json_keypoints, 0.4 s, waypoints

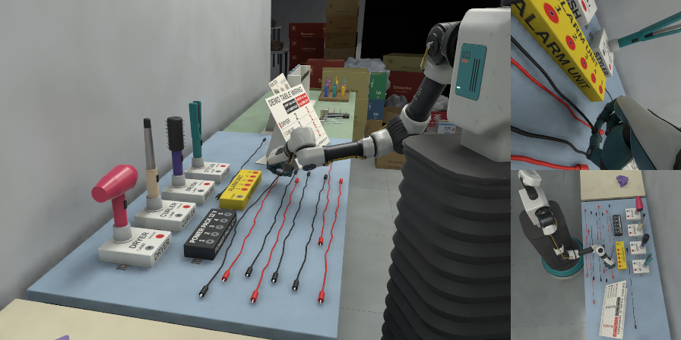R 357 -573 831, -28 -45 -85, 82 -58 4, 1, tips 17 34 107, 19 57 108, 7 44 63, -10 42 56, -22 41 51. Base. Camera 628 855 1379, -12 -93 -34, -99 12 0
{"arm": {"points": [389.9, -518.4, 933.2, 347.8, -566.4, 831.0, 365.2, -578.7, 831.8], "thumb": [17.5, 34.2, 106.7], "index": [18.6, 57.0, 108.2], "middle": [6.6, 44.0, 63.5], "ring": [-9.7, 41.5, 56.4], "little": [-21.7, 41.3, 51.2]}, "base": [0.0, 0.0, 0.000]}

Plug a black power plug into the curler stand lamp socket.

{"arm": {"points": [379.4, -532.1, 1004.3, 355.3, -568.2, 892.0, 369.1, -582.3, 895.4], "thumb": [18.4, 41.8, 102.9], "index": [20.4, 49.2, 104.3], "middle": [6.6, 44.5, 63.0], "ring": [-10.6, 43.0, 56.0], "little": [-21.4, 41.6, 50.5]}, "base": [-0.1, -0.1, 0.000]}
